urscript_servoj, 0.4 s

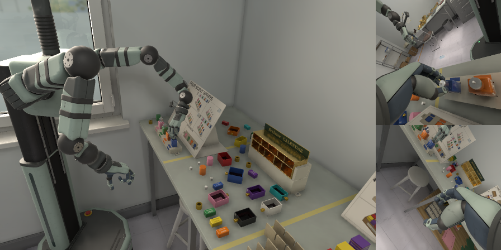R joints 119 10 -30 128 -57 18 -76, 384 -239 100, 0 -1 -100, 74 68 -1, 48, tips 13 9 105, 20 69 105, 6 70 105, -8 33 55. L joints 102 9 -10 66 -58 -41 -82, 503 172 82, 0 -1 -100, 31 95 -1, 12, tips 12 -27 104, 20 -52 106, 5 -51 105, -9 -37 47. Torso joints 812. Base. Camera 710 -904 708, -11 88 -46, 99 14 2
servoj([2.0835, 0.1666, -0.5287, 2.2304, -1.0034, 0.3101, -1.3298]) # right
rq_move(103) # right
set_thumb([0.013, 0.009, 0.105]) # right
set_index([0.020, 0.069, 0.105]) # right
set_middle([0.006, 0.070, 0.105]) # right
set_ring([-0.008, 0.033, 0.055]) # right
servoj([1.7828, 0.1523, -0.1745, 1.1466, -1.0128, -0.7149, -1.4292]) # left
rq_move(216) # left
set_thumb([0.012, -0.027, 0.104]) # left
set_index([0.020, -0.052, 0.106]) # left
set_middle([0.005, -0.051, 0.105]) # left
set_ring([-0.009, -0.037, 0.047]) # left
set_torso([0.812])
set_base([0.000, 0.000, 0.0000])

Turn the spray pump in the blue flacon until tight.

servoj([2.0842, 0.1682, -0.5299, 2.2322, -1.0045, 0.3095, -1.3328]) # right
rq_move(102) # right
set_index([0.020, 0.068, 0.105]) # right
set_ring([-0.008, 0.034, 0.055]) # right
servoj([1.5450, 0.1502, 0.1151, 0.6457, -1.0864, -1.4178, -1.6880]) # left
rq_move(255) # left
set_thumb([0.012, -0.034, 0.102]) # left
set_index([0.019, -0.047, 0.104]) # left
set_middle([0.005, -0.050, 0.104]) # left
set_ring([-0.009, -0.036, 0.047]) # left
set_base([0.000, 0.000, 0.0002])
